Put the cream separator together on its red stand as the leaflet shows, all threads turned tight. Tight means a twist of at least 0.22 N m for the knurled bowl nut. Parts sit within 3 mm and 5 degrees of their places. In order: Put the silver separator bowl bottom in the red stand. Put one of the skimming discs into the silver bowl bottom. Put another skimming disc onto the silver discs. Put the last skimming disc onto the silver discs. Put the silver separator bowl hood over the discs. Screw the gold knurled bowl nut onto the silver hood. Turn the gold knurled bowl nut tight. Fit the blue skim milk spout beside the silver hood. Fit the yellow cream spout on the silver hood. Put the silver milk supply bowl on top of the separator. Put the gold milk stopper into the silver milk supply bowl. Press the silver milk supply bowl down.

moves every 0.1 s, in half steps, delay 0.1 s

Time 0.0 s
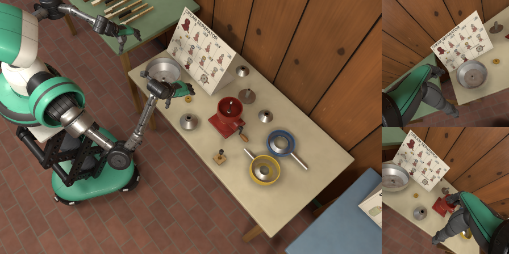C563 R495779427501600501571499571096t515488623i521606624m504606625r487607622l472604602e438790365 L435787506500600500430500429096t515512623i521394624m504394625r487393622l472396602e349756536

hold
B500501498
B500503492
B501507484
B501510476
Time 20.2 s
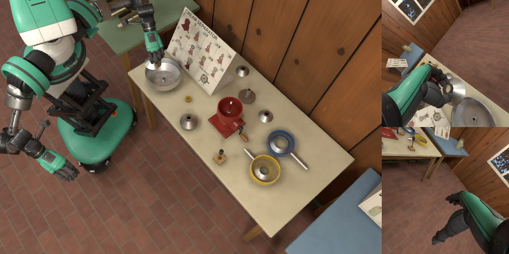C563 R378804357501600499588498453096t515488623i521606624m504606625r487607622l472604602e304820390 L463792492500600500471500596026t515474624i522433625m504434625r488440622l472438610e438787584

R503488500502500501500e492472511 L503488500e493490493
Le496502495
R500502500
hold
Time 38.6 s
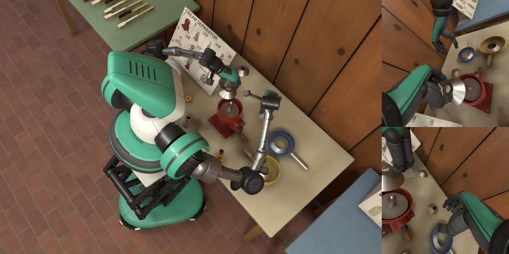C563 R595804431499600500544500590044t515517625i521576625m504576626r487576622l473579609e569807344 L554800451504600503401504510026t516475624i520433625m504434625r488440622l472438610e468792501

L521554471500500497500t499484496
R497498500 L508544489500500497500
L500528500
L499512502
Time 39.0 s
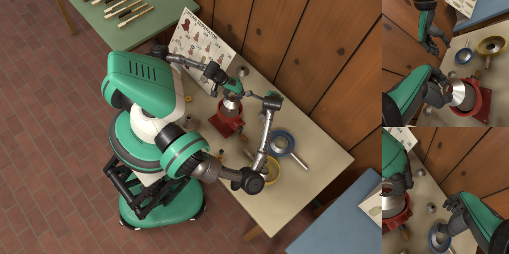C563 R596804431500600500545500589044t515517625i521576625m504576626r487576622l473579609e569807343 L558810446505600503401505510027t515475624i520433625m504434625r488440622l472438610e472796497

hold
hold
hold
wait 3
L499512502e495498504
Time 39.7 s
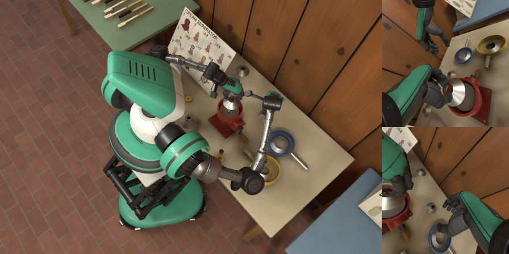C563 R596804431500600500545500589044t515517625i521576625m504576626r487576622l473579609e569807343 L558811446506600503401505510027t514475624i520433625m504434625r488440622l472438610e471797497

L499526502503500500500
L499532502
L497534500503500500500
L498534499503500500500
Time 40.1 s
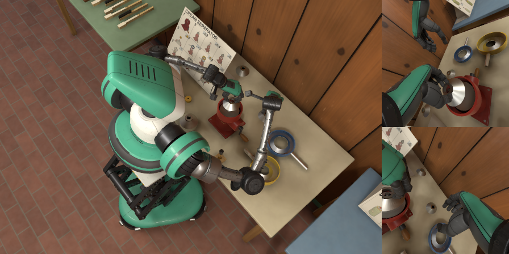C563 R596804431500600500545500589044t515517625i521576625m504576626r487576622l473579609e569807343 L558816446506600504401505510027t514475624i520433625m504434625r488440622l472438610e469798497

L500534500503500500500
L500534500503500500500
L500534500503500500500
L500532500
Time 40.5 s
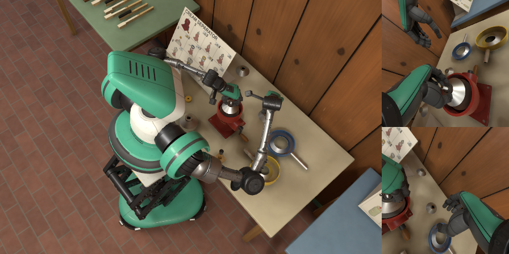C563 R596804431500600500545500589044t515517625i521576625m504576626r487576622l473579609e569807343 L558823446506600506401505510027t514475624i520433625m504434625r488440622l472438610e467801497

L498532499503500500500
L498526499
L500518500
L500508500
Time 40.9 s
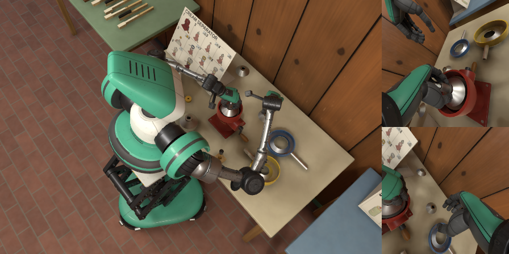C563 R596804431500600500545500589044t515517625i521576625m504576626r487576622l473579609e569807343 L557831446506599508401505510027t514475624i520433625m504434625r488440622l472438610e466804496

L500502500502500501500t502484496i500510497m501506497
hold
hold
Lt501488497i500508498m500505498
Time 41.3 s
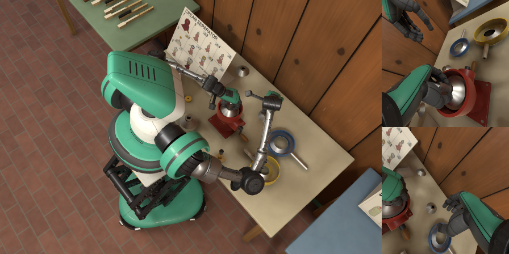C563 R596804431500600500545500589044t515517625i521576625m504576626r487576622l473579609e569807343 L558831446505599509401504510027t515475624i521433625m505434625r488440622l472438610e466804496

Lt500496500i500503500m500502500
Lt500501500i500499500m500499500r500499500l500499500
Lt500502500i499499500m500498500r500498500l500498500
L498496499t500502500i499498500m500498500r500497500l500497500
L498484499t500502500i500498500m500498500r500497500l500497500
L500470500t500505500i500494500m500494500r500493500l500493500
L501454498m500494500r500490500l501490500
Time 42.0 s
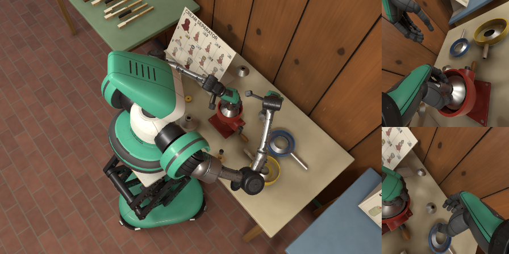C563 R596804431500600500545500589044t515517625i521576625m504576626r487576622l473579609e569807343 L557830446505599509401504510032t514478624i520430626m504431625r488437622l472435610e466804496

L500440500i500496500r500490500l500489500
L499422502500496500500t501501500r500493500e523462506
L495412507499490502500t501501500i501499500m500498500r500495500l500496499
L481424523497480500500
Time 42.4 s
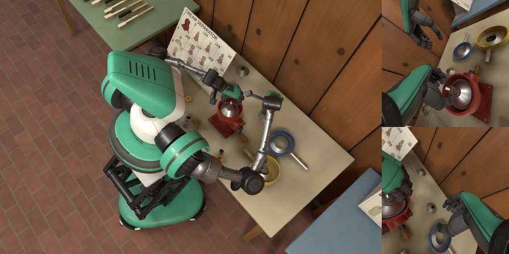C563 R596804431500600500545500589044t515517625i521576625m504576626r487576622l473579609e569807343 L558818446506599509401505509042t515482624i520425626m504425625r488426622l472423610e470799497

L467448543497470500500r500499500l500499500
L458470556496464502500
L456482562496464502500
L455490564496464502500
